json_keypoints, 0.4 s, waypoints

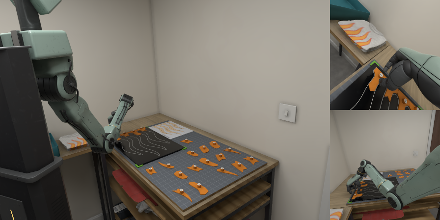R 647 193 62, 1 2 -100, 34 94 2, 13, tips 19 34 148, 20 79 150, 8 53 84, -13 49 77. Base. Camera -531 -688 628, 88 38 -29, 38 -92 -7
{"arm": {"points": [646.3, 190.0, 182.0, 641.7, 177.3, 61.7, 652.8, 208.2, 62.4], "thumb": [19.2, 33.9, 148.2], "index": [20.4, 78.6, 149.5], "middle": [8.4, 52.9, 83.8], "ring": [-13.3, 48.5, 77.0]}, "base": [0.0, 0.0, 0.000]}

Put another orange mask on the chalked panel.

{"arm": {"points": [635.2, 114.2, 194.8, 625.4, 104.6, 74.4, 649.1, 128.1, 75.2], "thumb": [19.3, 33.6, 148.2], "index": [20.1, 78.8, 149.5], "middle": [7.5, 52.7, 88.7], "ring": [-13.3, 48.1, 79.6]}, "base": [0.1, 0.0, 0.000]}
